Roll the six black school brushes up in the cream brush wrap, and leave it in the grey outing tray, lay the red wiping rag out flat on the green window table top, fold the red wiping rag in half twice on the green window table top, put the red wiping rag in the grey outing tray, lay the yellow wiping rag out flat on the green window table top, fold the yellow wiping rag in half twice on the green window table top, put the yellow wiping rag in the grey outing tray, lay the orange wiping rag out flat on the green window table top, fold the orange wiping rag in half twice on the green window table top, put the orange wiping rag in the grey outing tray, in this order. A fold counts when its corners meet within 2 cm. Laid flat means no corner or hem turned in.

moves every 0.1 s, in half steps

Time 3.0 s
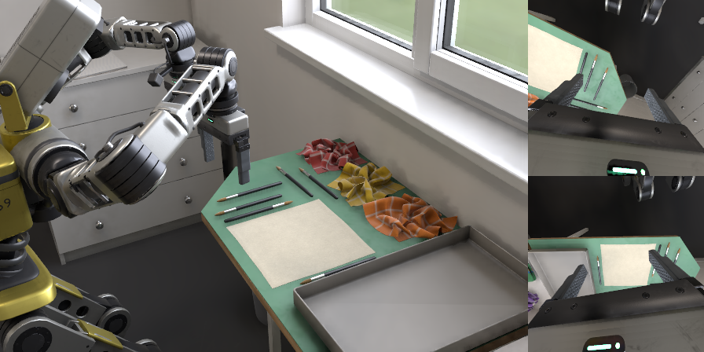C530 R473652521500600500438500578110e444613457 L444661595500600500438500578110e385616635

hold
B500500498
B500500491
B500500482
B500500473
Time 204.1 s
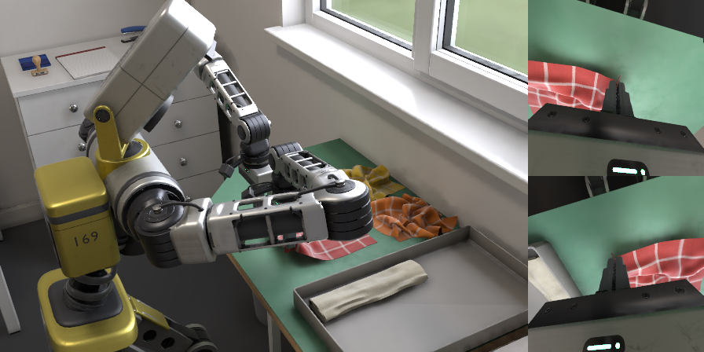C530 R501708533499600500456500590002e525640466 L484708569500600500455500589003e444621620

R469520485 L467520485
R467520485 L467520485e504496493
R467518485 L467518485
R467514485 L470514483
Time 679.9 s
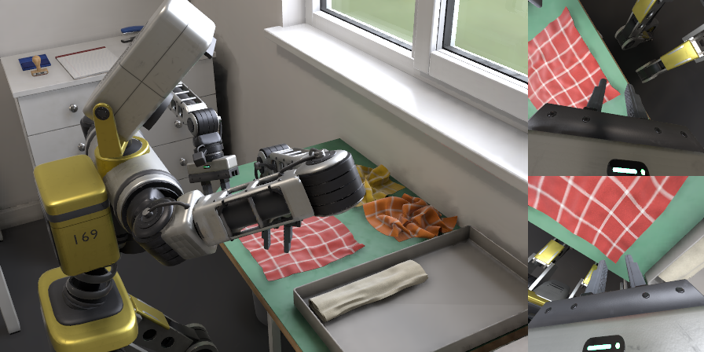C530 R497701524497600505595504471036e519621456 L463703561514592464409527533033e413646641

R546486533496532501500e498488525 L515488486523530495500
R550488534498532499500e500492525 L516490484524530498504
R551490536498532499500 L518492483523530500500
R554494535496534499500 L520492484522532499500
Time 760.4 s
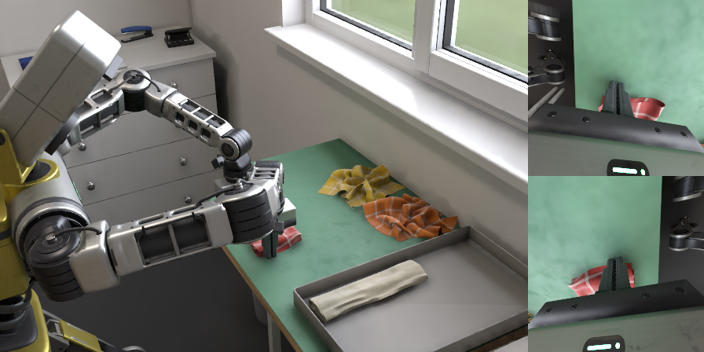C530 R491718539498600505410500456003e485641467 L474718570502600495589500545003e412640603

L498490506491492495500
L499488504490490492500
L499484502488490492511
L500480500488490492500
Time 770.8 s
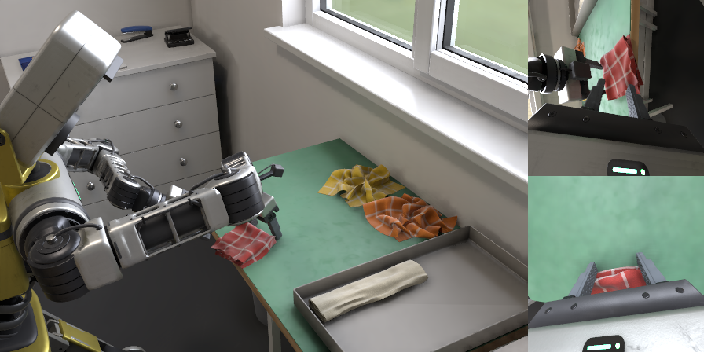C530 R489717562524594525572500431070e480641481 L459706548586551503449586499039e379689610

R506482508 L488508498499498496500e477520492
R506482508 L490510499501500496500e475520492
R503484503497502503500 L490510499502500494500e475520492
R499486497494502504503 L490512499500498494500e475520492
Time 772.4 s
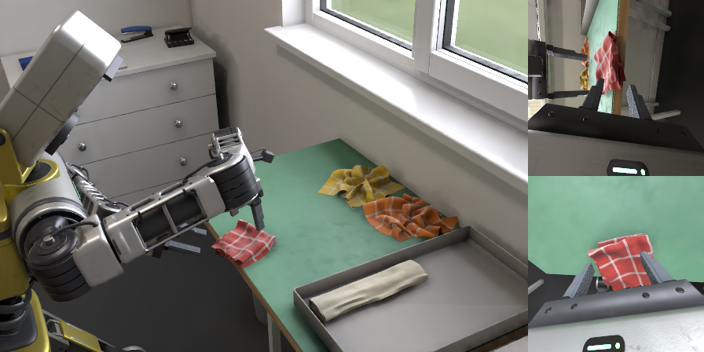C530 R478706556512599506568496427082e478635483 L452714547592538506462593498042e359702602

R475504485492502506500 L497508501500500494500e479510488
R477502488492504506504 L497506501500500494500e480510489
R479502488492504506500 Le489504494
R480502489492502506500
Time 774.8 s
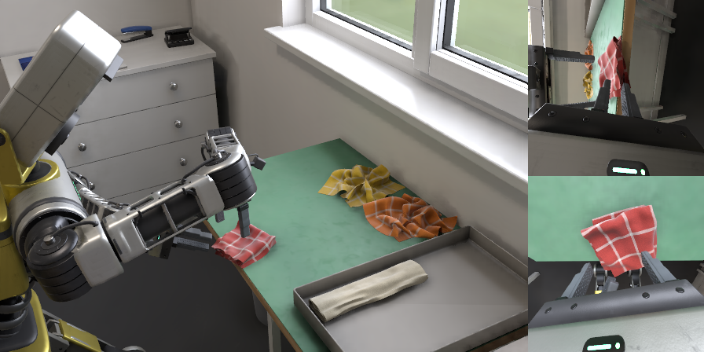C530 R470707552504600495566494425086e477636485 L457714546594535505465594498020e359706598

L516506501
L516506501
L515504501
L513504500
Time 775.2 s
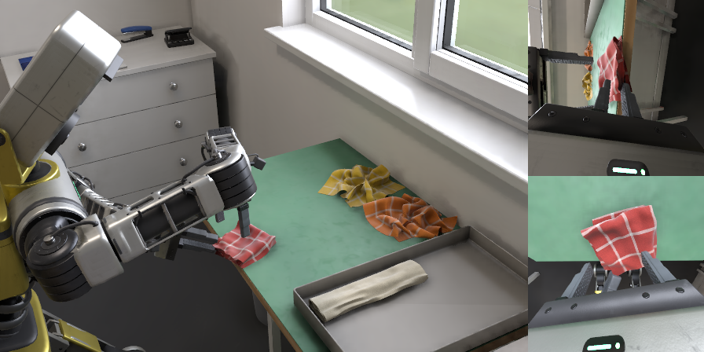C530 R470707552504600495566494425086e477636485 L460715546594534505466594498020e361707597

L511504499
L508504501
hold
hold
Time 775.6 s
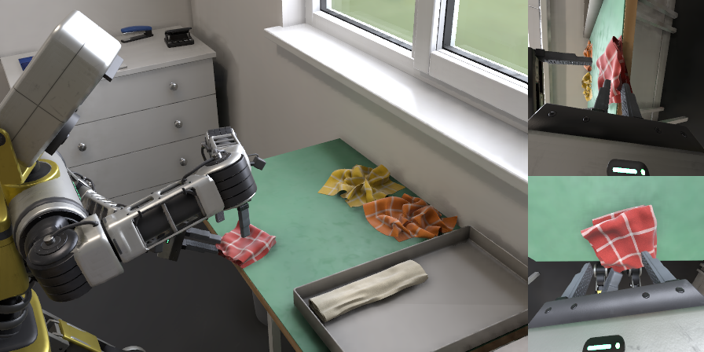C530 R470707552504600495566494425086e477636485 L461715546594535505466594498020e362707597

hold
L500502500
hold
L502504501
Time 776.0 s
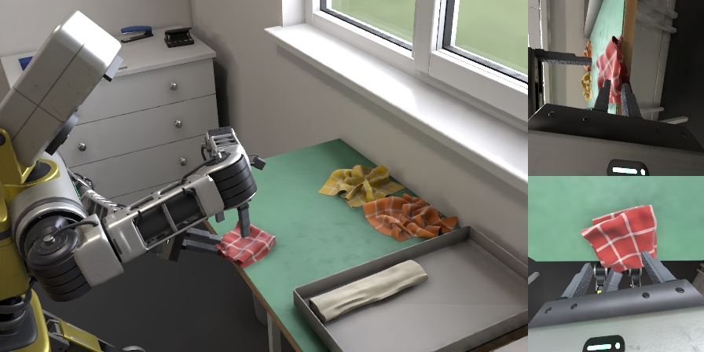C530 R470707552504600495566494425086e477636485 L462716547594534505466594498020e362707597

L502504501
L500504500
L500504500
hold
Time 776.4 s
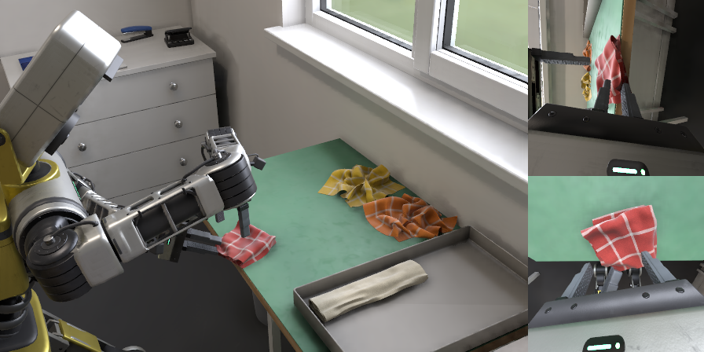C530 R470707552504600495566494425086e477636485 L462717547594534505466594498020e362707596

hold
hold
L496500499
L490500499
L485498499
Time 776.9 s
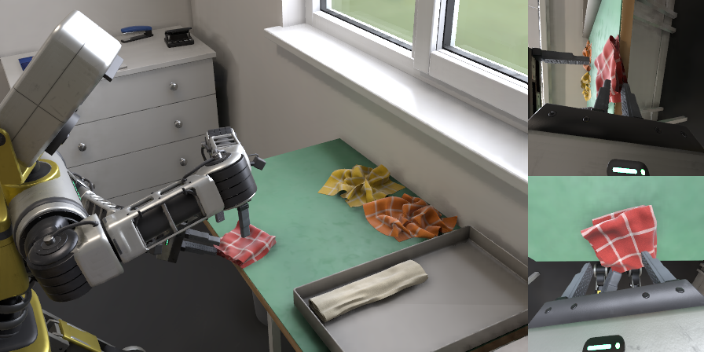C530 R470707552504600495566494425086e477636485 L460717546594535505465594498020e361707596

L484498499
L484498499
L484500499
L485500499
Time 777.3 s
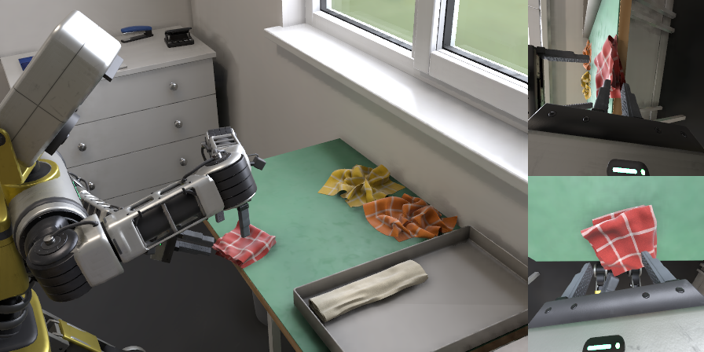C530 R470707552504600495566494425086e477636485 L457716546594535505465594498020e358707597

L489500501
hold
L498500499
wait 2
L504500501
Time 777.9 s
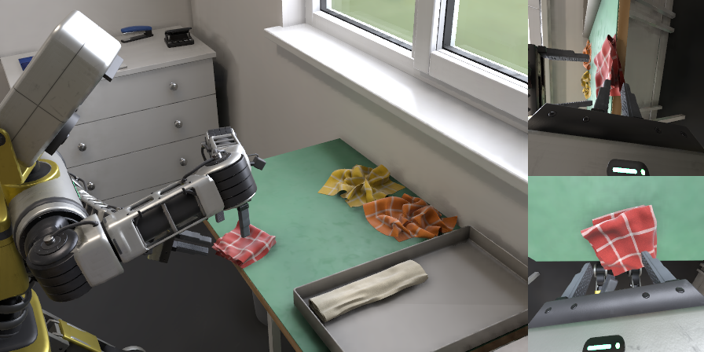C530 R470707552504600495566494425086e477636485 L456716546594534505466594498020e357707597

L508500501
L510500501
L511500499
L513502500
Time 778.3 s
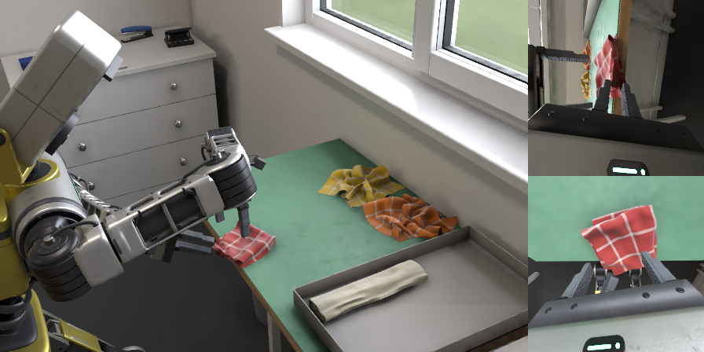C530 R470707552504600495566494425086e477636485 L458716546594534505466594498020e358707596

L515502501
L515500501
L513500500
L510502501
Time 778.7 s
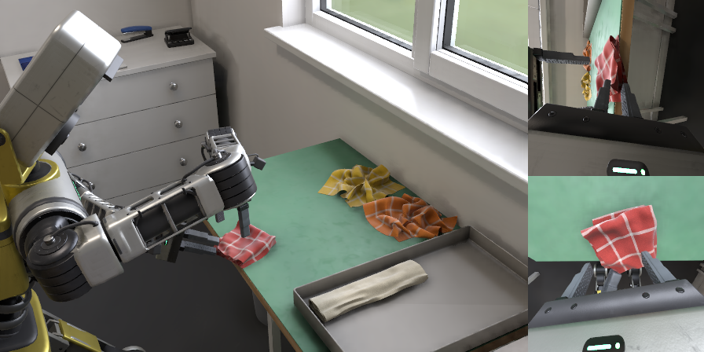C530 R470707552504600495566494425086e477636485 L461716546594534505466594498020e361708596

L508502501
hold
L502500501
hold
hold
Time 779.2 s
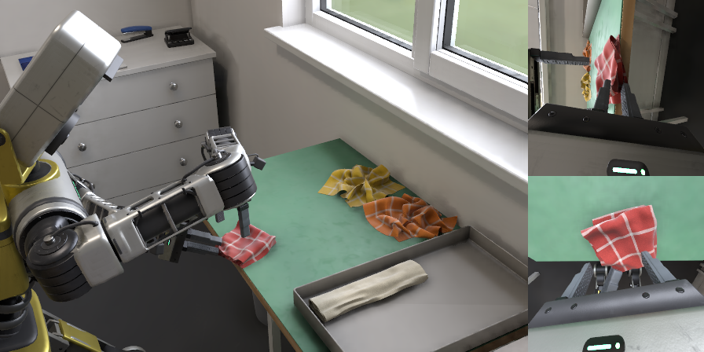C530 R470707552504600495566494425086e477636485 L462717547594534505466594498020e361708596

R502498501 L496498501
R504494501 L492498499
R506492502 L488500498
R508490503 L487500500500500500503
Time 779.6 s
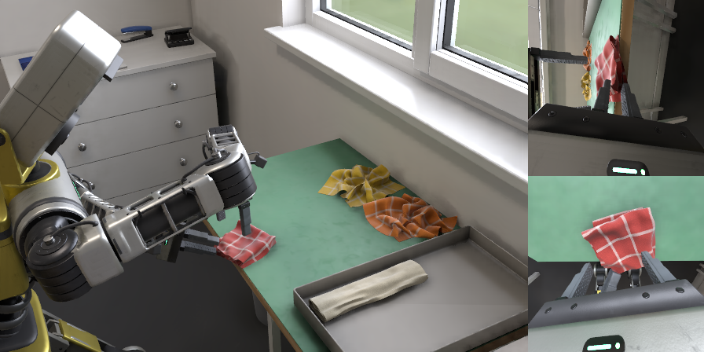C530 R471706552504600495566494425086e477635485 L460716546594535505466594498020e360708596

R507488504 L487500500
R507488504 L492498499500500500504
R509488505 L496498499499500504500
R509488503 L500500500499500510503
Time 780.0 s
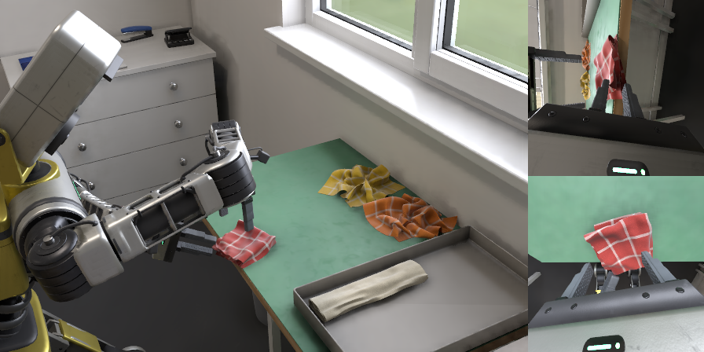C530 R472704553504600495566494425086e476635485 L458716546593536505464593498028e359707596

R509488503 L502498501500500513500
R509488503 L502498501501500515503
R507488504 L500496500500500519500
R505490504 L500496500497500520503
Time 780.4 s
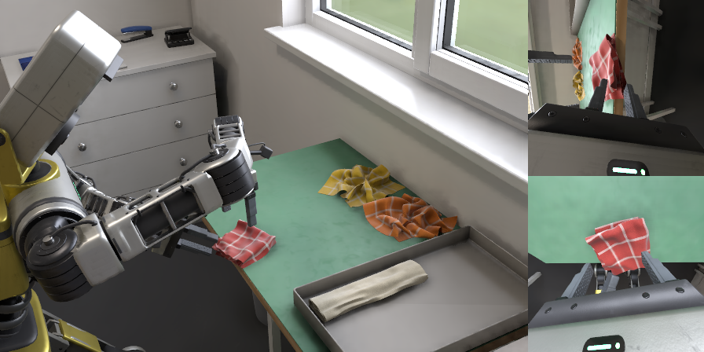C530 R474701554504600495566494425086e476634486 L459716546588547505453588498034e364707597

R505492504 L503496499497500520500e538494507
R506492502 L503498499500500519503
L502498501500500519500
L502498501499500516503
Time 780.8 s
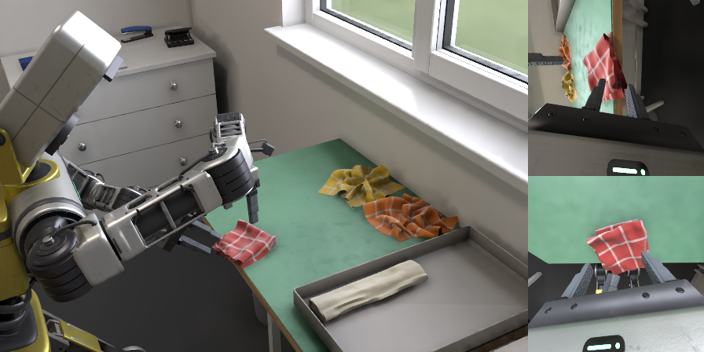C530 R475700554504600495566494425086e476634486 L459715546580559504441581497040e371706597

L500498500499500515500
L500498500501500511500
L500498500500500506500
hold
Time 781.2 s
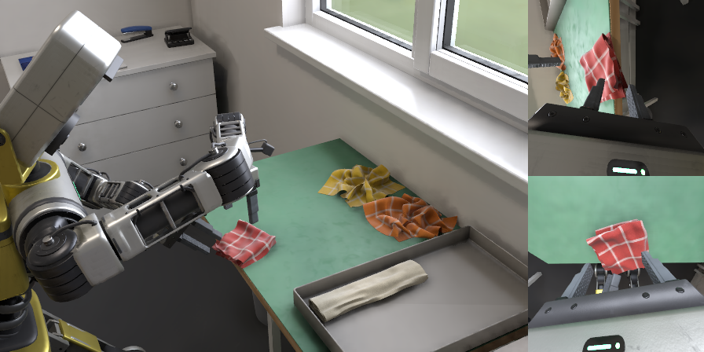C530 R475700554504600495566494425086e476634486 L459715546576565504436576497040e375706597

hold
L504500499
L508500501499500502500
L512500502501500504500
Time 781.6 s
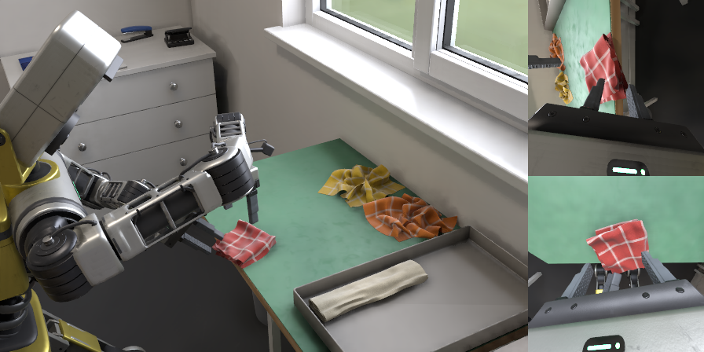C530 R475700554504600495566494425086e476634486 L460715546576565504435576497040e376706597

L512500502501500504500
L513500500499500504500
L515500501499500504500
L515500501501500504500
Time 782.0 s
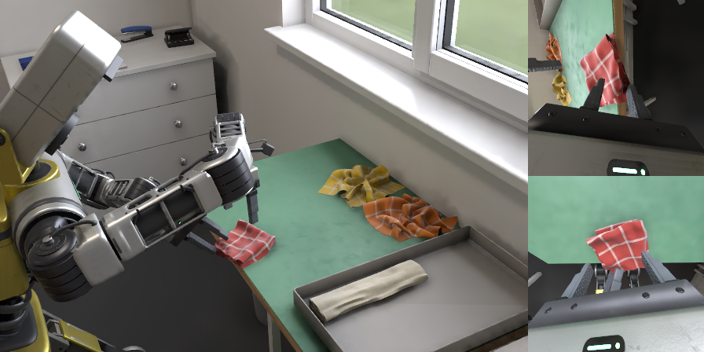C530 R475700554504600495566494425086e476634486 L463715547573568504432574496040e380705596

L515498501501500504500
L513500500501500504500
L508500501499500504492
L502504501
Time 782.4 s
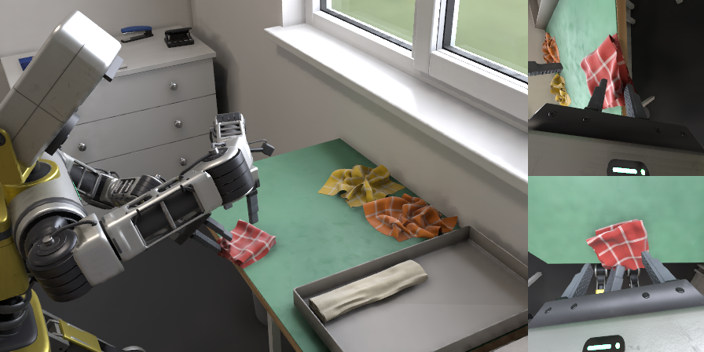C530 R475700554504600495566494425086e476634486 L465715547571570504430572496032e383705595

L496506499500500500492
L494506500
L494506500500500500492
L494508500e494498506
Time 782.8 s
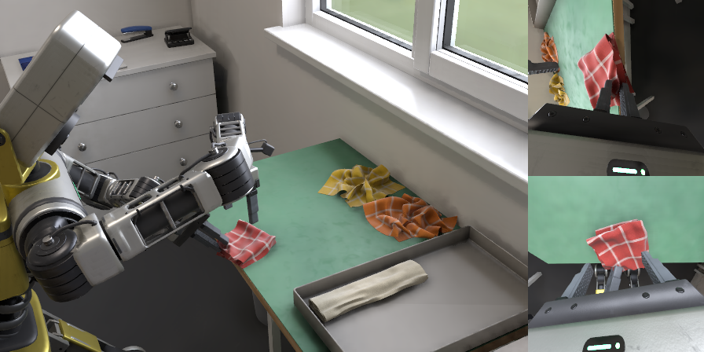C530 R475700554504600495566494425086e476634486 L464716547571570504430572496016e382705595

L492508499500500500493
L494506500
L494506500500500500495
L496506501
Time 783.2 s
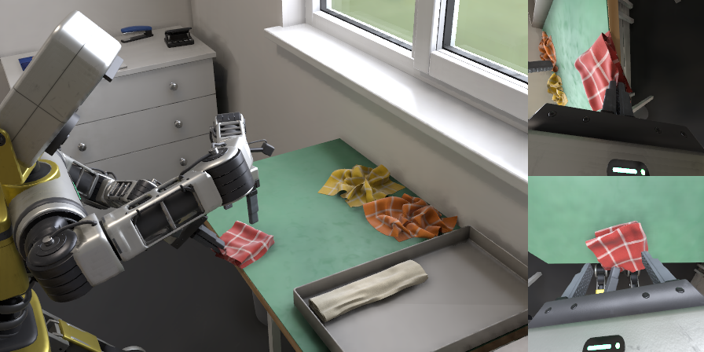C530 R475700554504600495566494425086e476634486 L463718547572570504430572496003e380705596

L496504499
L496502499
hold
hold
hold
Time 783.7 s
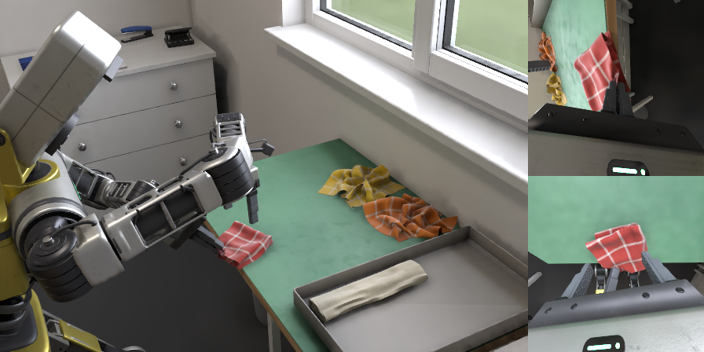C530 R475700554504600495566494425086e476634486 L462718546572570504430572496003e379706596

L499500502500500494500
L499498502502500488500
L497496501501498485500
L497494503500498487500
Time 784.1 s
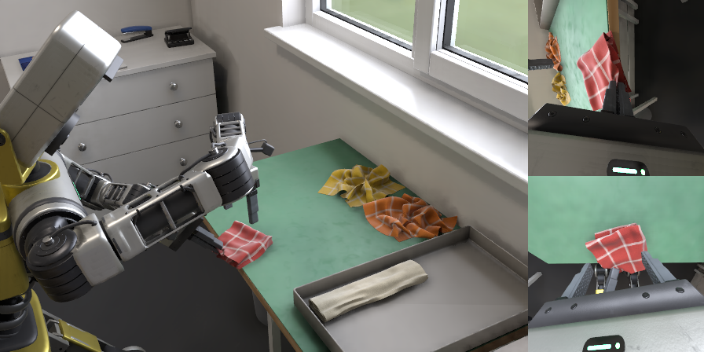C530 R475700554504600495566494425086e476634486 L462718547576565505435576497003e376706596

L496496505500500487500
L496494505501500485500
L494496504501500485500
L494496506501500485500
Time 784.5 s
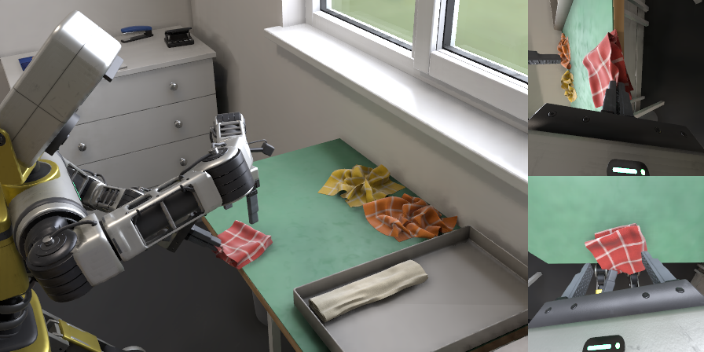C530 R475700554504600495566494425086e476634486 L461716548582557505443582497003e371706597

L496498507501498485500
L496498507501498485500
L494498506501500485500e474494508
L493498508500500487500e473492510
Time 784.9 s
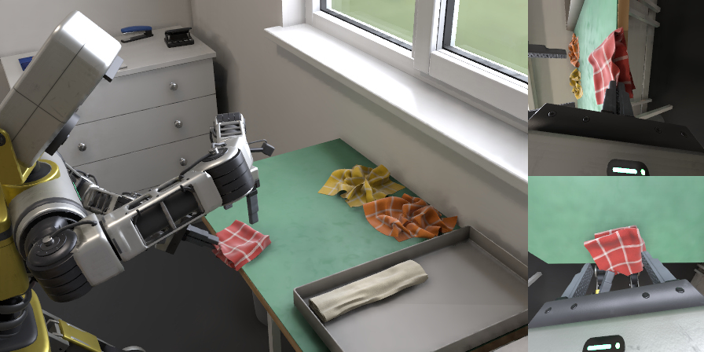C530 R475700554504600495566494425086e476634486 L460716549588548506452588497003e364706598

L495498509500500487500e473494504
L496498507501498485500e472498501
L496500507503498486500
L496502505503500486500
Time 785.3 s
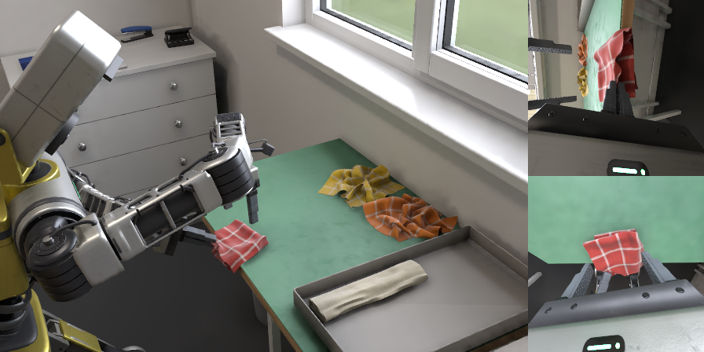C530 R475700554504600495566494425086e476634486 L459716551592539507461592497003e359705599

L496500505501500485500
L497500503500500487500e470508488
L497500501501500492500
hold
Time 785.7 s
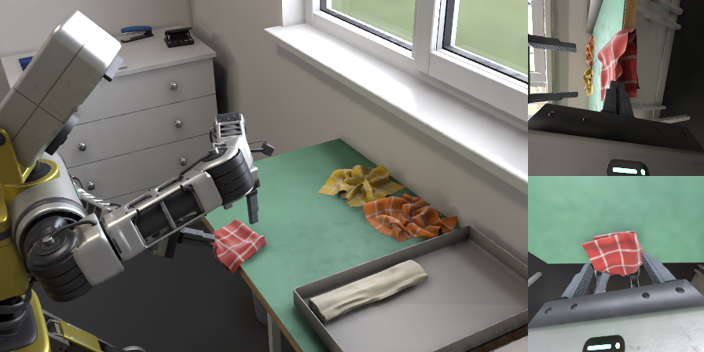C530 R475700554504600495566494425086e476634486 L458716551595531507469595498003e354706597

hold
hold
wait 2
R498506499
R496512499502502501496
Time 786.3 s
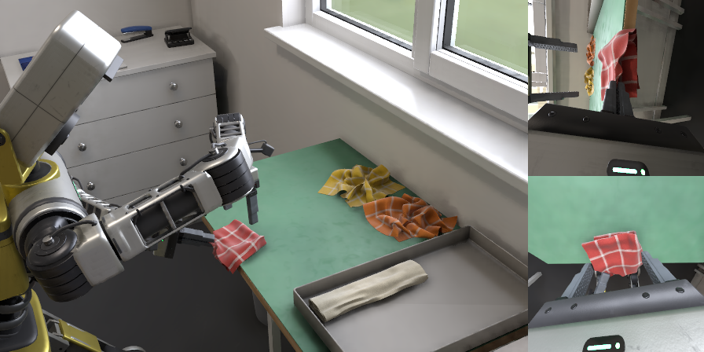C530 R474701554504600495566494425085e476634486 L458716551595531507469595498003e354706597

R495520496
R494522494501504503497
R494524494501504503500
R494526494504504501497
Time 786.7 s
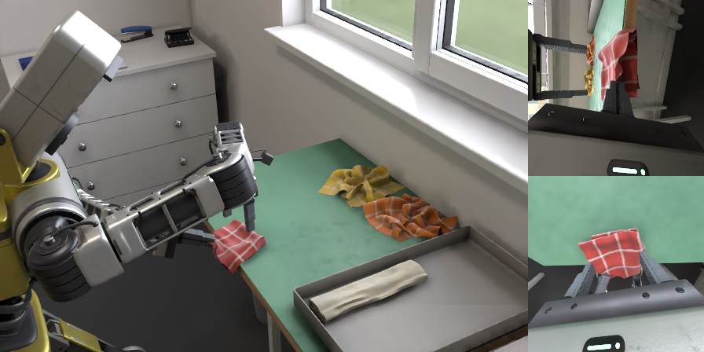C530 R473705553503600497564496423076e477636485 L458716551595531507469595498003e354706597

R491530495504504501500e504506493
R492530493501504503497
R491528495501504503500
R494526494504504501500
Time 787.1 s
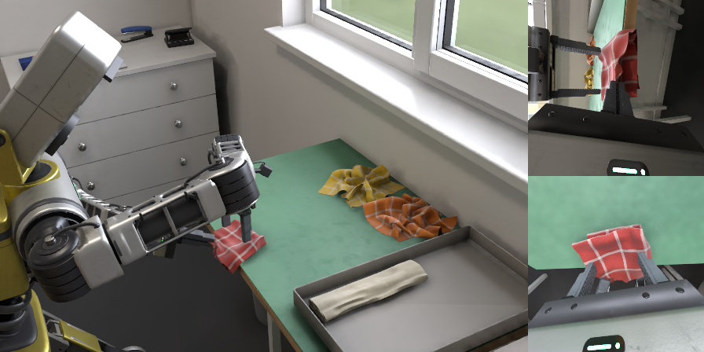C530 R471712552501600498561498421073e478638484 L458716551595531507469595498003e354706597

R494524494504504501500
R493522496501504503495
R495520496
R497516497502502501500
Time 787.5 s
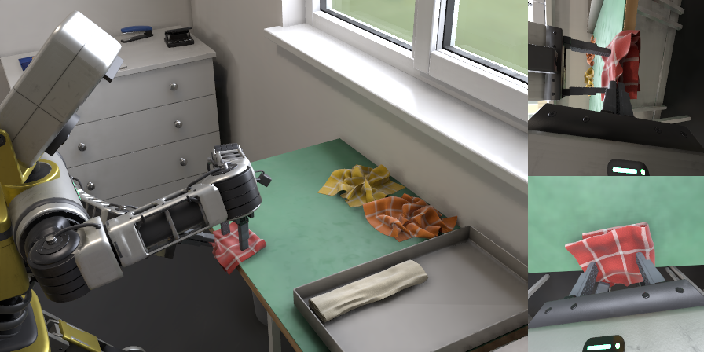C530 R470716551500600499560500420068e479640483 L458716551595531507469595498003e354706597

L497502501499500497500
R498502499 L497502501500500494500e480504489
L495504502501500492500e472508482
L493504502501500490500e469510479
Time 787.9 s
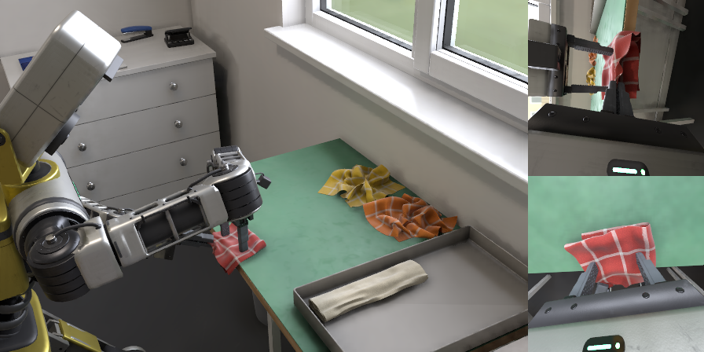C530 R470717551500600500559500419068e479640482 L457716552596527507473596498003e350707595

L493504502500498487500
L491504501500498487500e465508478
L491506501501500485500e464506475
L490506503501500485500e463506473
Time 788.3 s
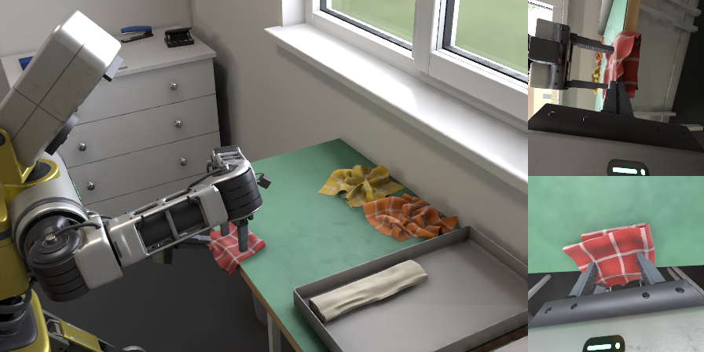C530 R470717551500600500559500419068e479640482 L455718552598517508483599498003e343709590

L490506503501500485500e464508471
L491504501500500487500e465508467
L491504501500500487500e464512456
L494504500501500490500e461514442
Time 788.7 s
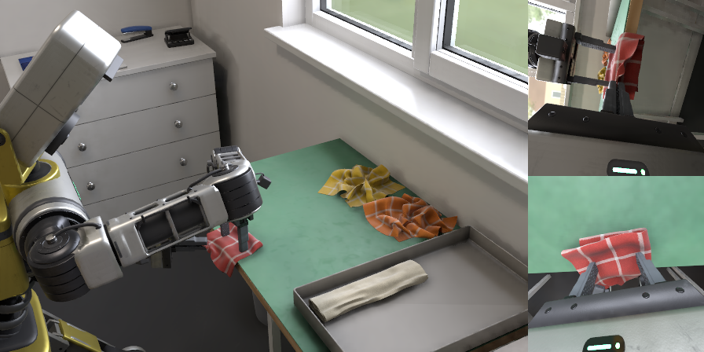C530 R470717551500600500559500419068e479640482 L453719552599508508492600499003e336711583

L494504500501500490500e459516427
L495504502e461514421
Le476510447
L497500501501500498500
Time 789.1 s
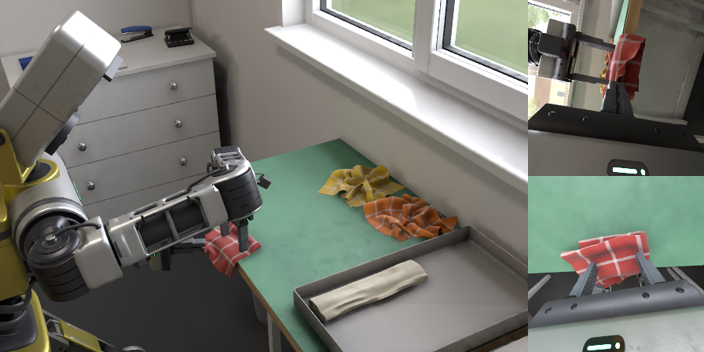C530 R470717551500600500559500419068e479640482 L453719553600504507496600499003e329713569

hold
L500500500
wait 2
R500502500
R500504500
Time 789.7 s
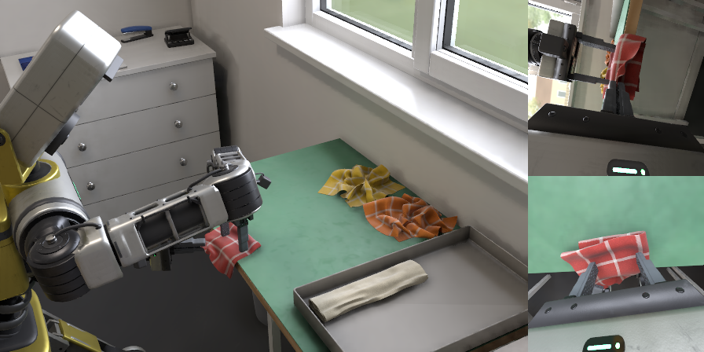C530 R470717551500600500559500419068e479640482 L453719553600503507497600500003e328714568

R500504500
R500504500
L499500502
L497500503499500502500
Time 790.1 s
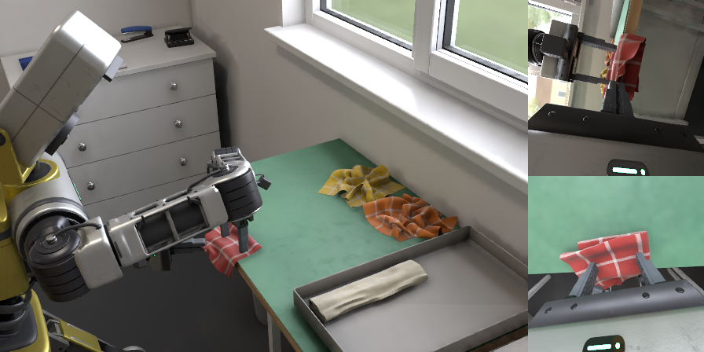C530 R470717551500600500559500419068e479641482 L452719553600503507497600499003e328714568

L494500504499500504500e494498498
L494500504e492498493
L496502507501500504500e492496497
L495502509
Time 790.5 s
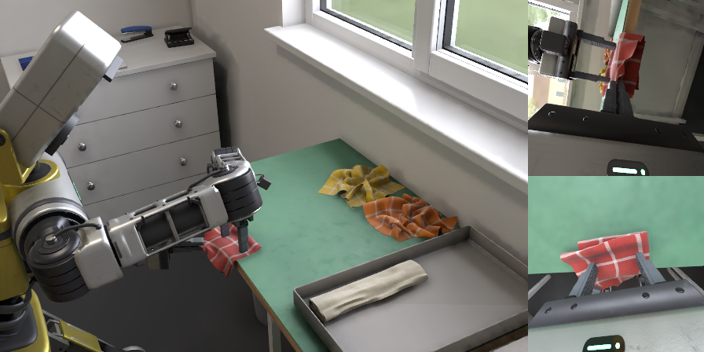C530 R470717551500600500559501419068e479641482 L451719554600506507494600499003e327713568

L493500508501500504500
L491500508501498504500e493494508
L493500508501498504500e492494504
L493502508499500504500e492494504
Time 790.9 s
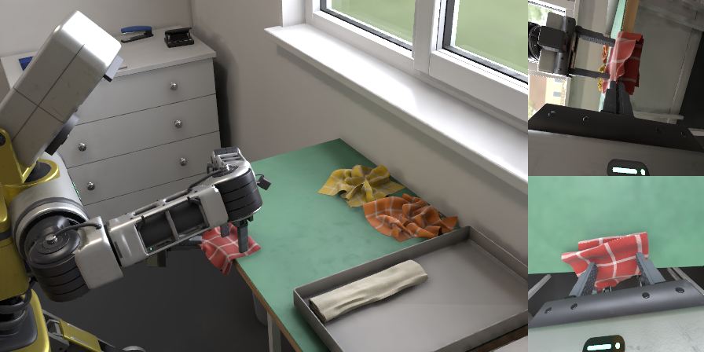C530 R470717551500600500559501419068e479641482 L450719555599509508491600500003e326712570

L492502510498500506500e492492506
L493500508e492494506
L493500508501498504500e492494504
L494500506e493496502
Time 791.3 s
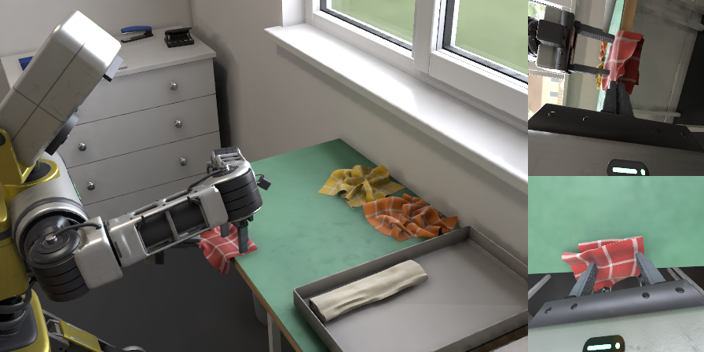C530 R470717551500600500559501419068e479641482 L449719557599512508488599499003e325710571

L494500506499500502500e494496500
L496500505499500502500e494498498
Le497498497
hold
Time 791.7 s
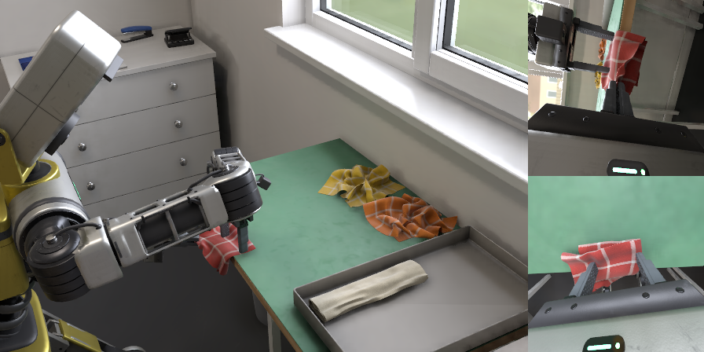C530 R470717551500600500559501419068e479641482 L448719558599514508486599499003e324710571

hold
hold
hold
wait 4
R504502501 L502498501499500502500
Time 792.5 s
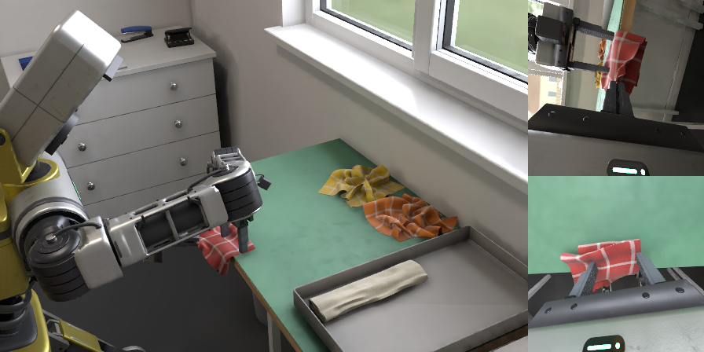C530 R470717551500600500559501419068e479641482 L448719558599514508486599499003e324710571

R508502503 L504496499501500504500
R509502505 L506494500501500504500
R509500505 L508494501499500504500
R511500506 L511492499499500504500
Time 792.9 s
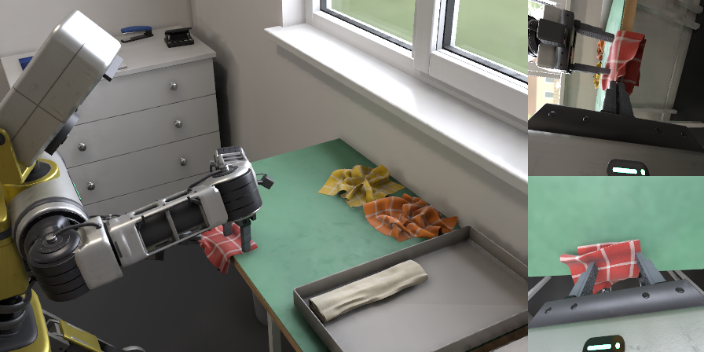C530 R472717552500600500559500419068e479641483 L450718558598517508483599498003e326709575

R513502505 L511492499501500504500
R513502506 L513492500501500504500
R514500507 L515492501501500504500
R514502507 L515492501500500506500
